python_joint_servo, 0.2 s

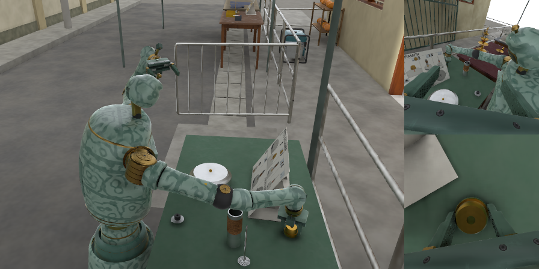R joints 86 31 -68 35 -127 91 -75, 694 -364 23, 13 15 -98, 76 -65 0, 56. L joints 39 83 40 123 -50 84 142, 294 248 533, 24 -94 -24, -97 -24 -2, 110. Torso joints 208. Base. Camera 44 -1353 1048, 23 86 -46, 97 -26 0
right.servo_j([1.503, 0.543, -1.194, 0.618, -2.214, 1.586, -1.316])
right.gripper.move(0.056)
left.servo_j([0.676, 1.455, 0.698, 2.139, -0.865, 1.468, 2.472])
left.gripper.move(0.110)
torso.move(0.208)
base.move(0.000, 0.000, 0.000)

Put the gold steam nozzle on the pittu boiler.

right.servo_j([1.532, 0.638, -1.212, 0.798, -2.224, 1.660, -1.253])
right.gripper.move(0.046)
left.servo_j([0.676, 1.454, 0.699, 2.139, -0.865, 1.469, 2.472])
